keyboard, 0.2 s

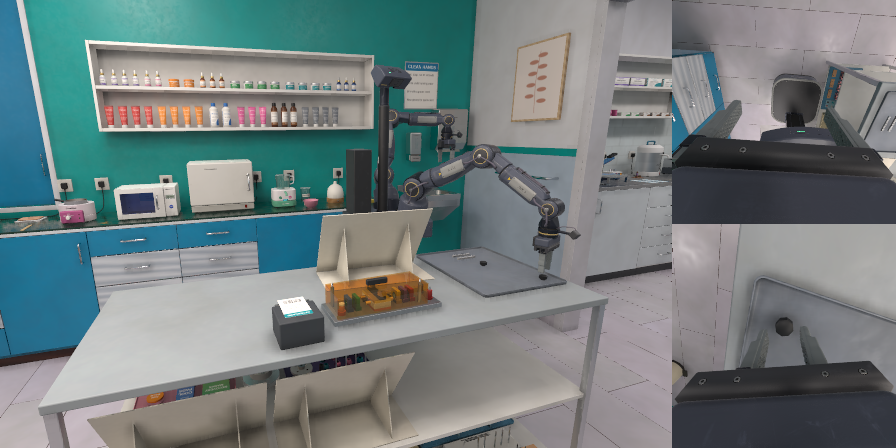R 761 486 1295, 0 100 0, -76 0 -65, 41. L 624 152 2148, 0 100 0, 27 0 -96, 110. Base. Camera 537, 0 23 97, 100 1 0

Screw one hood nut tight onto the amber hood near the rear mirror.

R> f14 e1 x2
